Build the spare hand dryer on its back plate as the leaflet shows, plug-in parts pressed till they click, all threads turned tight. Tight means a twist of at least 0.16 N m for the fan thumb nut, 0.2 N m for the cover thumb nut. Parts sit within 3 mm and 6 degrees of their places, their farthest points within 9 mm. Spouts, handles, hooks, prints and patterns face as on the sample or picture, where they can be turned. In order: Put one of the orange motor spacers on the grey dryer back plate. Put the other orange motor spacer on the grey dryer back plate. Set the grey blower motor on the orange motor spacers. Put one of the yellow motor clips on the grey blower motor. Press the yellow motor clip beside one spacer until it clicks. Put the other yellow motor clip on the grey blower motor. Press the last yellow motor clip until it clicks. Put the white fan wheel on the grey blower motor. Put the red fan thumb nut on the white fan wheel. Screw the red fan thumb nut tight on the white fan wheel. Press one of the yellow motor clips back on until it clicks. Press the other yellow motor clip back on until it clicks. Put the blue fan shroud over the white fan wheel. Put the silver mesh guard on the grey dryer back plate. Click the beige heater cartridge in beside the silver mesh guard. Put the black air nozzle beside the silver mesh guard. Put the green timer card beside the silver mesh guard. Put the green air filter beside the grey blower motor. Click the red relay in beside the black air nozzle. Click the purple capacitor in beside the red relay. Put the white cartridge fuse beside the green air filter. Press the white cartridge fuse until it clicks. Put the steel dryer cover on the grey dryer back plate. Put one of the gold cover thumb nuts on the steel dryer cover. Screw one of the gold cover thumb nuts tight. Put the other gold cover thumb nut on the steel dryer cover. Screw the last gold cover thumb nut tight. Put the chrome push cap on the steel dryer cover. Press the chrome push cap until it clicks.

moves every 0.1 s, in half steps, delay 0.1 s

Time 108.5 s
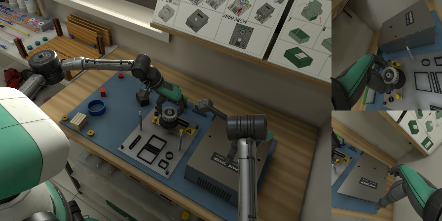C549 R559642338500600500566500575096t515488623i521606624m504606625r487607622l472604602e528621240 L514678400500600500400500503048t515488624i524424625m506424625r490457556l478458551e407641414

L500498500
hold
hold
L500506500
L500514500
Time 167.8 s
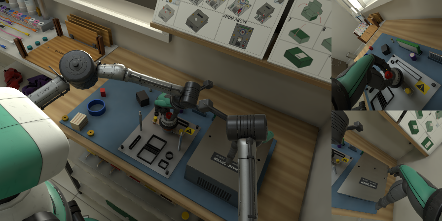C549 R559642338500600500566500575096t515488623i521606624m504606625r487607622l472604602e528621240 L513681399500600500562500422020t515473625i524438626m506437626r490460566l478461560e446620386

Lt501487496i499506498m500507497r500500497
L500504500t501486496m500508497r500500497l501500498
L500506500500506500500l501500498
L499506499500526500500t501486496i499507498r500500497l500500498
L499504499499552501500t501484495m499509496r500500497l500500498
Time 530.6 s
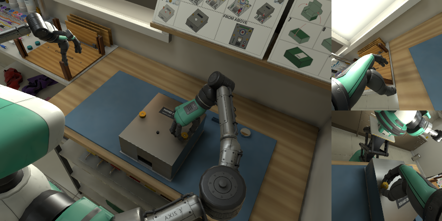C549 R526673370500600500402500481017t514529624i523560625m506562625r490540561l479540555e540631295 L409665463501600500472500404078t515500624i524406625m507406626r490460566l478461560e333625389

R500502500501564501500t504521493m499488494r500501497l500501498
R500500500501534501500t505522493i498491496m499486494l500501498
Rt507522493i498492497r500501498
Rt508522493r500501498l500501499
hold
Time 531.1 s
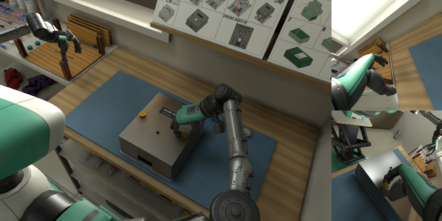C549 R526674369500600500402500518016t511529624i524559624m506563625r490541557l478541552e542631287 L409664463501600500472500404078t515500624i524406625m507406626r490460566l478461560e333625389

R501500501500508500500t510529489i497489496m499483492r499501499
R499500501500520500500t510530487i497488495m499482491r499501499
R499500501500528500500t510531487i497487495m498481491
R497500500500532500500m498481491
R497500500500526500500
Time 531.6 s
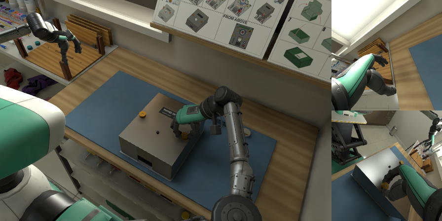C549 R526674369500600500405499531015t512530623i524559625m505562625r490542556l478542551e542632283 L410664463501600500472500404078t515500624i524406625m507406626r490460566l478461560e333625389

hold
hold
Rt512531487r500501500
hold
R500500500500508500500
R499500501500520500500e500494483
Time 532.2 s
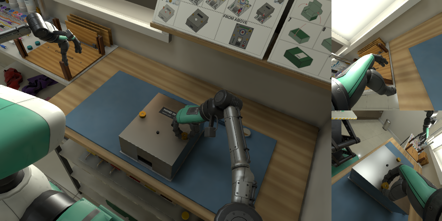C549 R526674369500600500408499540015t511530624i524558624m506562625r490543556l478542551e543632281 L410665463501600500472500404078t515500624i524406625m507406626r490460566l478461560e333625389

R499500501500528500500t513531487
R500500500500532500500
R499500501500526500500
R499500501500514500500
Rt514532486
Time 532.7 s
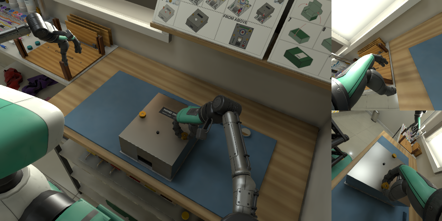C549 R526674369500600500419500558015t511530624i524558624m506562625r490543556l478542551e543632276 L409665462501600500472500404078t515500624i524406625m507406626r490460566l478461560e333625389

hold
hold
R500500500500510500500
R500500500500518500500t515532486
R499500501500522500500
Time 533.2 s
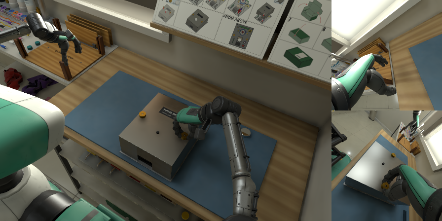C549 R526674369499600500422499562015t512530624i524558624m506562625r490543556l478542551e543632274 L410665463501600500472500404078t515500624i524406625m507406626r490460566l478461560e333625389

R499500501500522500500
R499500501500516500500
hold
hold
R499500501500510500500
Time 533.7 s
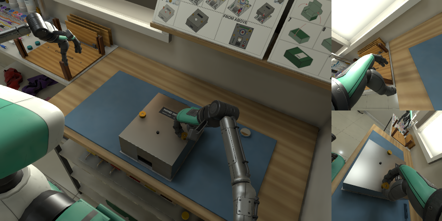C549 R526674369499600500429499571015t513530624i524558624m506562625r490543556l478542551e543632272 L409664462501600500472500404078t515500624i524406625m507406626r490460566l478461560e333625389

R499500501500518500500
R499500501500522500500t515533485i497489495m499481490
R500500500499522499500
R500500500500516500500
hold
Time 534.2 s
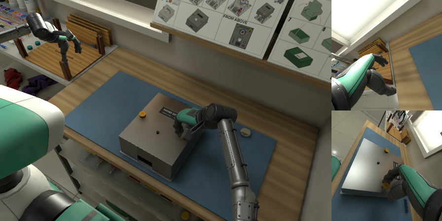C549 R525674369500600500440500580015t513530624i523558624m506562625r490543556l478542551e543632269 L409664463501600500472500404078t515500624i524406625m507406626r490460566l478461560e333625389

hold
R503500503500512497500t507530487i498488496m499478489e500492494
R506498500499520499500t492512495i499488496m500484493
R504498493500522500500m499486494
R506498489500520500500t492512495i498486495m496486495
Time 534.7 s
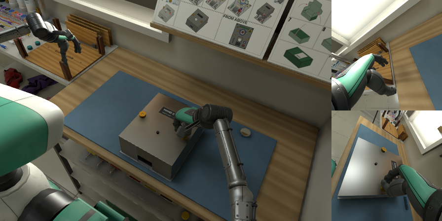C549 R524674371500600500446500584000t528550617i523556624m509556623r490543556l478542551e543631269 L409665463501600500472500404078t514500624i524406625m507406626r490460566l478461560e333624389

R507498490500514500500i497485494m497485493
Rt493513494i497484494m498483493
Ri497483493m500483491
Rt494514493m499482491
R505502490499498499500t492512495i497484494m495483492
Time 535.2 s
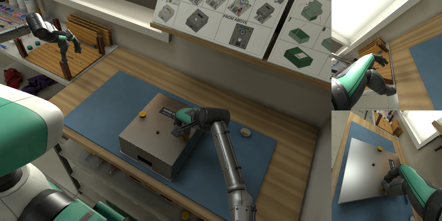C549 R525673371499600501455499589000t527550618i523556625m510557626r490543556l478542551e542631267 L409665463501600500472500404078t515500624i524406625m507406626r490460566l478461560e333624389

R505500490499486499500t491508497i499487495m495486493
R506498492499476499500t491504499i499488496m498487494
R509500495500482500500t492502499i499488496m503489495
R507500493500492500500t491500500i498489496m501489495
Rt490499501i499490497m499490496
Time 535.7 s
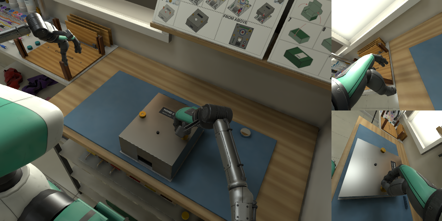C549 R524673371499600501445499584000t526550619i524557626m506556626r490543556l478542551e543631269 L409665463501600500472500404078t515500624i524406625m507406626r490460566l478461560e333624389

Rt490498501i499491497m500491496
Rt492498502m500491496
Rt491492503i499496498m500497497r500499502l501499501
Rt489482505i500506499m501507499r500499503l501498505
Rt489474505i500513500m500514499r500498508l500499505
Rt488472505i500513499m500514499r500498507l500499504
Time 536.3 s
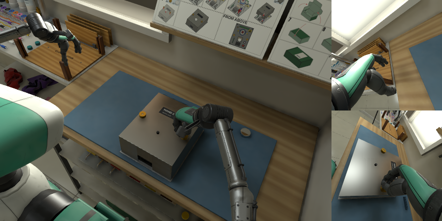C549 R524673370499600501445499583000t524547619i524562626m506562625r490542560l479540555e543631268 L409665463501600500472500404078t515500624i524406625m507406626r490460566l478461560e333624389

Rt487468505m500510500
Rt486467505i499503500m500503500r500499503l500500502
Rt485465504r500500502
Rt483463503
Rt481461503l501500501
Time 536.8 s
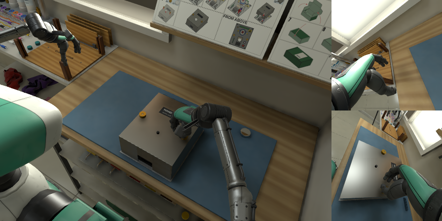C549 R523672371499600501445499583022t519533621i523571626m506571625r490540566l478540558e543631269 L409665463501600500472500404078t514500624i524406625m507406626r490460566l478461560e333624389

Rt483464501
Rt500500501
Rt508517501l500499501
Rt510521502
R499498499
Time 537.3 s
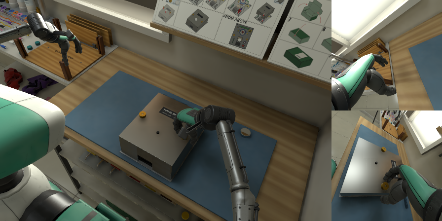C549 R525673370500600501445499583039t512517625i523570626m506571625r490540566l478539559e543632268 L409665463501600500472500404078t515500624i524406625m507406626r490460566l478461560e334624389

Rt503506500
hold
R501500499
R501498499499500499500t501503500i500496500m500497500
Rt500505500i500494500m500495500
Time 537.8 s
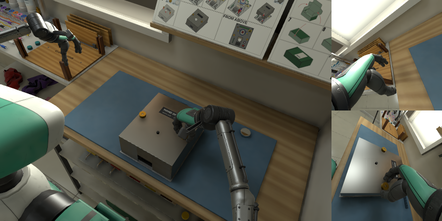C549 R525673369500600500445500583032t515523625i523570626m506570625r490540566l478539559e543632268 L409665463501600500472500404078t515500624i524406625m507406626r490460566l478461560e333624389

Ri500494500m500495500
Rt500505500i500494500m500495500
Rt500505500i500494500m500495500
R500500500t500501500i500494500m500495500
Rt500502499i500498499m500499499
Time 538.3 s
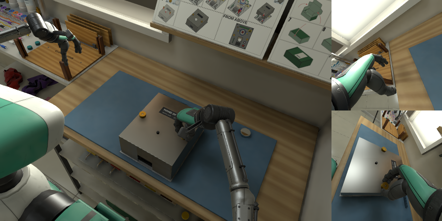C549 R526673370500600500445500583020t515527625i524561626m506563626r490540566l478539559e543631268 L409665463501600500472500404078t514500624i524406625m507406626r490460566l478461560e333624389

Rt501516495i499492497m500494497r500500498l501500499
Rt503531488i498486494m499488494r500500497l501500497
Rt505540482i497481492m499483492
Rt504537483m499483492r500500497
Rt503536483m500481491r500500497l501501498
Rl501501498
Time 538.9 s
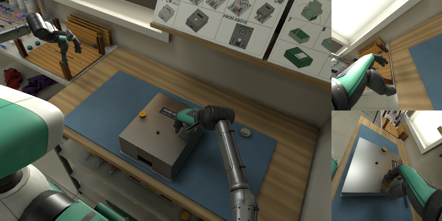C549 R525673369500600500445500583012t517533624i525557624m505563625r490540563l479539556e543632268 L409664462501600500472500404078t515500624i524406625m507406626r490460566l478461560e333624389

Rr500500497l501501498
Rl500500498
R501498501500502500500t501535483r500501497l500500498
R500498503500518500500
R500500503500534500500r500501498l500501498
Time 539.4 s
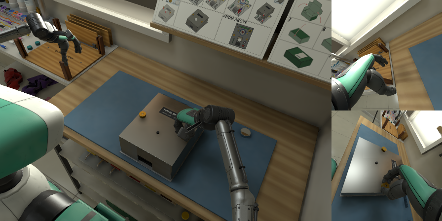C549 R525673369500600500449500586013t517532624i525557624m506563625r490541558l479540553e543632267 L409664463501600500472500404078t515500624i524406625m507406626r490460566l478461560e333624389

R500500503500542500500
R500500503500540500500t502535483i496487494r500501498e495492483
R503500503500526500500
R503498503500512500500t506535483m498478489l500501499
Ri497488495r499501499
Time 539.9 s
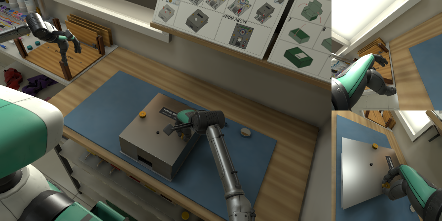C549 R525673369500600499472501596012t512533623i524555624m507565625r490542556l478541551e542631264 L409664462501600500472500404078t514500624i524406625m507406626r490460566l478461560e333624389

hold
R504500504501500499500t508533485i497490496m499481491
R501500501501494499500t508530487i498492496m499482492r500501500
R500498500500488500500t506522492i498494498m499487495
R500500500500490500500t501508498i500498499m500495498
Rt499499500i501500500m501500500r500499500
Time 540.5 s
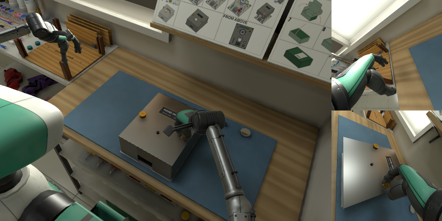C549 R525673369500600500468500595012t513533624i524555624m506565625r490543556l478542551e542631264 L409664463501600500472500404078t515500624i524406625m507406626r490460566l478461560e333624389

Rt499499500i500501500m501501500
Rt499499500i500501500m500502500
Rt500499500i499502500m500502500
Rt500494500i500508500m500505500r500500501l500499501
Rt502491500i501514501m500507500r500498503
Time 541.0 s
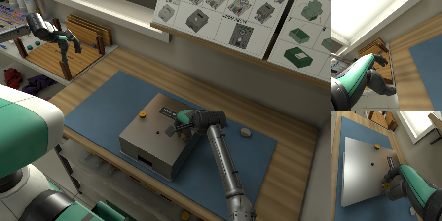C549 R525673369500600500467500594020t512529624i524559624m506569625r490542556l478542551e542631264 L409665463501600500472500404078t515500624i524406625m507406626r490460566l478461560e333624389

R500498500t502493500i500516501m500505500r500499506l501498505
Rt502497500i499508501m500501500r500499504l501499504
R500498500i499501500m500498500r500500503l501499506
R504500502500506500500t501501500r500500502l500499504
R510500505500514500500t501504500i500498500m500497500r500500505l500499504
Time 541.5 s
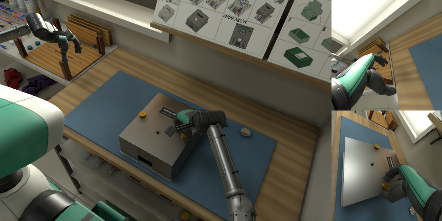C549 R525673369500600500468500595034t514522624i524571625m506572625r490540562l479539557e542631264 L409665463501600500472500404078t515500624i524406625m507406626r490460566l478461560e333624389

R508500503t501505500i500496500m500495500
Ri500496500m500495500
Rt500503500i500495500m500495500
Rt500503500i500495500m500495500
Rt500503500i500495500m500495500
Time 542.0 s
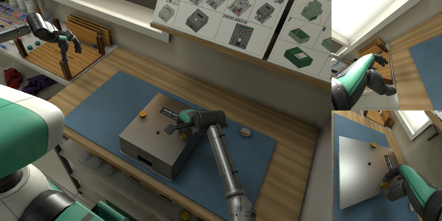C549 R526673370500600500473500596022t515528624i524565625m506565626r490540566l478539560e542631264 L409665463501600500472500404078t514500624i524406625m507406626r490460566l478461560e333624389

Rt500503500i500495500m500499500
Rt500499500i500495500
Rt500504499i500498499m500496498
Rt501513497i499495498m499491497r500500497l501501498
Rt502517495i498493497m499490496
Rr500500497l501500497
Rt501516495i499492498m500490496r500500497l501500497
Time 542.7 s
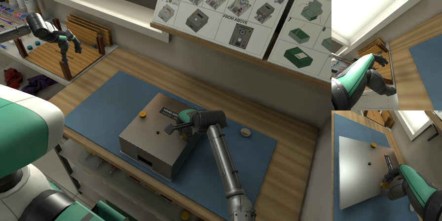C549 R526673370500600500472500596017t515531624i523562625m506564625r490540563l479540558e542631264 L409665463501600500472500404078t515500624i524406625m507406626r490460566l478461560e333624389

Rr500500497
Rr500500497l500500498
R501498499500504500500t501519494i498491497m499488496r500500497l500500498
R500498497500516500500t502523492i498489496m499486495l500500498
R500498497500530500500t502524491m499486494r500501497l500501498
R501498499500538500500t503525490i498488495m500485493l500501498
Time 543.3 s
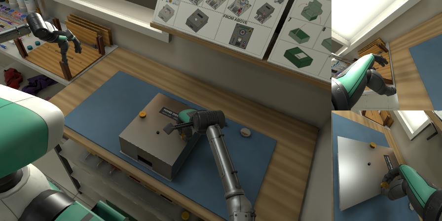C549 R526673370500600500480500598016t514531624i524561625m506564626r490540559l479540554e542631263 L409665463501600500472500404078t514500624i524406625m507406626r490460566l478461560e333624389

R501498499500538500500t505528488i497486495m500483492
R500498500500524500500t506529488m500483492r499501499l500501499
Rt507531486i496484494m499481491l500501499
Rt509532485m498480490r500501499
Rt509533485r500501499
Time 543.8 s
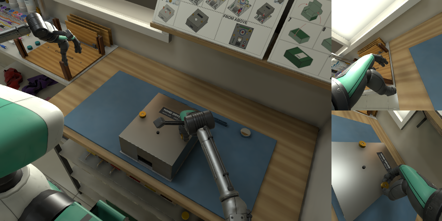C549 R526673370500600500500500600015t511532623i524560625m507564626r490542557l478541551e542631263 L409665463501600500472500404078t515500624i524406625m507406626r490460566l478461560e333624389

R503498500500502500500
R503498500500512500500
R503498500501524499500
R503498500501530499500t511532485i497483493m503482492e497488503
R503498500500528500500
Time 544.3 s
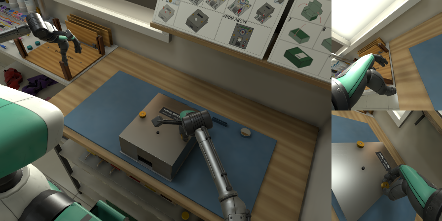C549 R525674370500600500511500599014t509532623i524560625m503562625r490542556l478542551e542630263 L409665463501600500472500404078t515500624i524406625m507406626r490460566l478461560e333624389

R503498500500518500500
Rt513532485m498480490
R500498500
Rt515533485
R503498500499504499500
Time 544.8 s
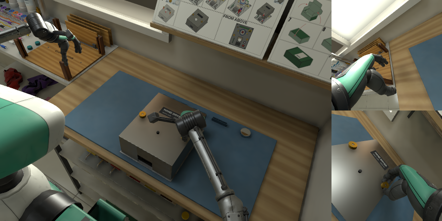C549 R525673370500600500521500598013t509533623i526559625m504563626r490542556l478542551e542629263 L409664463501600500472500404078t515500624i524406625m507406626r490460566l478461560e333625389

R501498501499512499500
R501498501500520500500
R500498500500524500500t517533484i495484493
R500498500500524500500
R503498500500518500500
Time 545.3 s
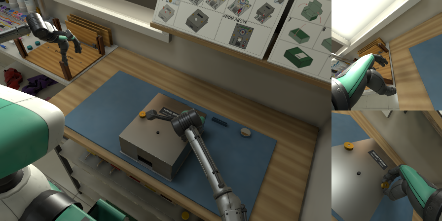C549 R525674370500600500533500595013t508533623i525558625m503563626r490542556l478542551e542628265 L409665463501600500472500404078t515500624i524406625m507406626r490460566l478461560e333625389

Rt519533484
hold
Rt520534483i495483492
R501498499500504500500
R501498499500512500500
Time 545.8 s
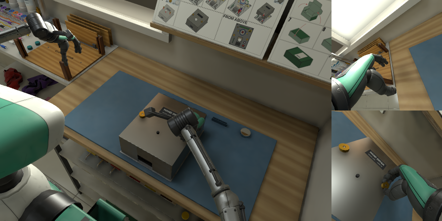C549 R525674370500600500537500593013t508533623i525558625m503563626r490542556l478542551e542628265 L409665463501600500472500404078t515500624i524406625m507406626r490460566l478461560e333625389

R503498500500522500500t521534483
R503498500499526499500
R503498500499526499500
R503498500500518500500
R504498499500510500500
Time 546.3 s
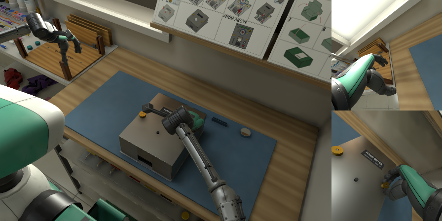C549 R525674370500600500551500586014t508532623i524558624m503563626r490542556l478542551e542626268 L409665463501600500472500404078t515500624i524406625m507406626r490460566l478461560e333625389

hold
hold
R503498497500490500500t521529488i497487495m502484493r500501499
R501498499500478500500t519524491i497490496m503486494
R501498499500484500500t517520493i497492497m503488495
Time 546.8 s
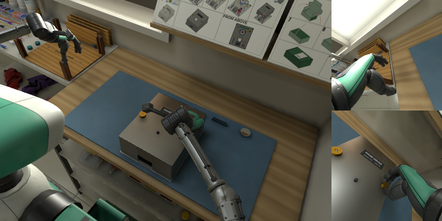C549 R525673370500600500545500589014t510532623i524559625m504563626r490543556l478542551e542627267 L409665463501600500472500404078t514500624i524406625m507406626r490460566l478461560e333625389

Rt514517494i497493497m501489495
Rt513515495m500490495
Rt512513496i497493497m500490496
Rt511513497i497493498
Rt511512497i498493498m500491497
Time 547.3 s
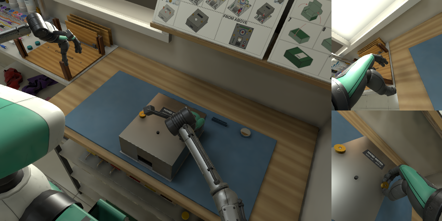C549 R526674370500600500543500590017t512530624i523562625m506563625r490543556l478542551e542628266 L410665463501600500472500404078t515500624i524406625m507406626r490460566l478461560e334625389

Rt505507499i499496499m500496499
R494498500t499501500i501499500m499501500
Rt499500500i501500500m500502500
Rt500499500i501501500m500502500
Rt501498499i500502499m500502499
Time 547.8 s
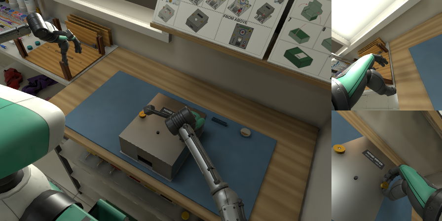C549 R525673370500600500543500590020t511529624i525563626m506565626r490543556l478542551e542627266 L410665463501600500472500404078t515500624i524406625m507406626r490460566l478461560e333625389

Rt501497499i500503499m500503499
Rt502494500i499507500m500506500r500498504l500499503
Rt502495501m500506500
Rt503497501m500503500r500498507l501498506
hold
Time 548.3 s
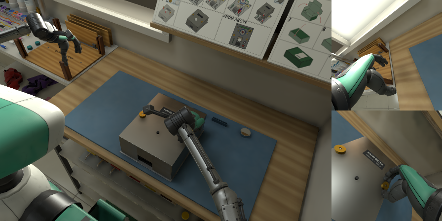C549 R525673370500600500543500590033t513523624i524570625m506572625r490541560l478540554e542627267 L409665463501600500472500404078t515500624i524406625m507406626r490460566l478461560e333625389

Rl500500503
Rr500500502l500500502
Rr500500502l500500502
Rr500500502
Rr500500502
R500492500t500494500i500506500m500505500
R500480500t500489500i500511500m500511500
